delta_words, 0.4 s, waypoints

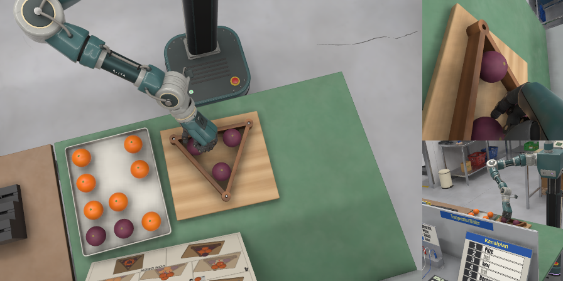R -37 1044 257, -23 91 -33, 94 13 -31, 34, tips 15 13 124, 15 80 125, 7 44 72, -10 41 63, -21 39 56. Base. Camera 1100, 0 97 25, 100 0 0

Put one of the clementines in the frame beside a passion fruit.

R left 20 up 40 near 10 tipaway 0 open 6t500496500i500504500m500500501r500500502l501500502 B500500500
